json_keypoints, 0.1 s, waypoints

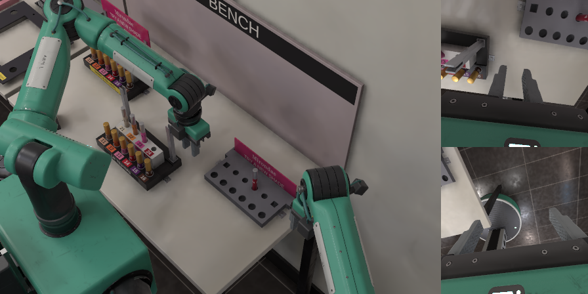R 460 -295 282, 0 0 -100, 0 -100 0, 110. L 466 156 165, -1 1 -100, 7 -100 -1, 26. Camera -82 -697 1434, 38 50 -78, 78 -63 -3
{"right": {"points": [460.1, -294.7, 401.8, 459.9, -229.8, 281.7, 459.8, -359.8, 281.8]}, "left": {"points": [466.8, 155.5, 285.3, 467.6, 133.1, 165.2, 464.4, 179.1, 165.5]}}

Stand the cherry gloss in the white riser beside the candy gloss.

{"right": {"points": [459.9, -294.6, 402.1, 459.8, -229.7, 282.1, 459.7, -359.7, 282.2]}, "left": {"points": [517.1, 96.5, 277.7, 518.7, 74.1, 157.6, 515.1, 120.1, 157.9]}}
